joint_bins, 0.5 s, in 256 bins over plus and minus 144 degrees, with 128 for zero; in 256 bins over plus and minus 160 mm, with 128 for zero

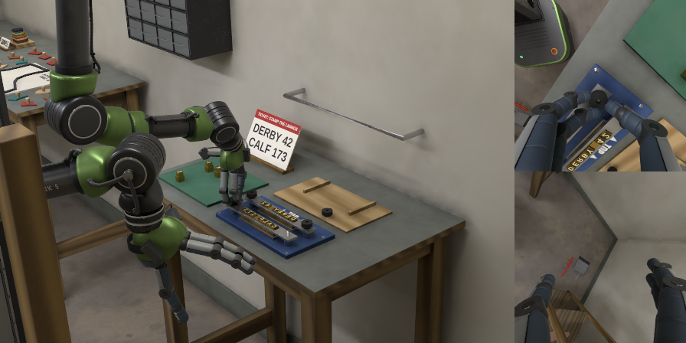R joints 2 -31 135 0 -102 0, 362 -230 229, 67 -2 -74, 74 -2 67, 126, tips 0 -75 146, 12 74 147, -12 74 147. L joints 39 -15 95 -30 -50 -130, 312 463 47, 1 1 -100, 25 97 1, 10, tips 0 15 144, 12 -20 146, -12 -6 143. Torso joints 825. Base. Camera 548 -1250 888, -10 91 -41, 100 9 -4

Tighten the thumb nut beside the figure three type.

128 128 128 128 128 128 255 128 128 128 128 128 128 128 128 128 127 128 128 127 127 130 0 128 128 128 128 128 128 128 128 128 128 128 128 128
